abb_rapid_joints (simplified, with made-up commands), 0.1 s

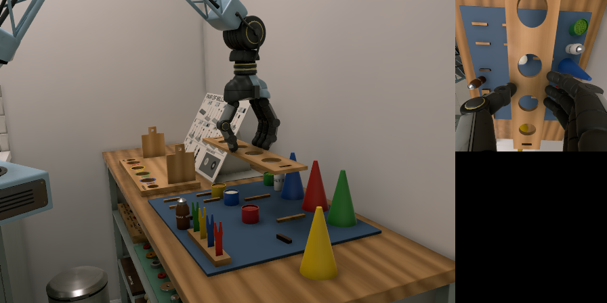R joints 39 28 18 103 -11 50 13, 645 -279 188, 1 0 -100, 87 -50 1, 56, tips 0 -41 176, 30 38 178, 0 38 178, -30 39 178. Torso joints 525. Base. Camera -261 -901 411, 78 59 -22, 60 -80 -4
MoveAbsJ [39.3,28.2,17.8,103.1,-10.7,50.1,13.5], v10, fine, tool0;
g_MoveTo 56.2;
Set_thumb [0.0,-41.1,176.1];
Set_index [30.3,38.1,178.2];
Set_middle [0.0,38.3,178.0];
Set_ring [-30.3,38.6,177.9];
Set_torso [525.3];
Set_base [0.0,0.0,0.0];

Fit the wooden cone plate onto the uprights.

MoveAbsJ [34.7,25.2,18.4,105.9,-9.7,50.6,18.3], v400, fine, tool0;
g_MoveTo 41.4;
Set_thumb [0.0,-16.5,169.1];
Set_index [30.3,24.9,175.2];
Set_middle [0.0,26.2,175.0];
Set_ring [-30.3,26.4,175.0];
Set_base [-0.1,0.0,0.0];
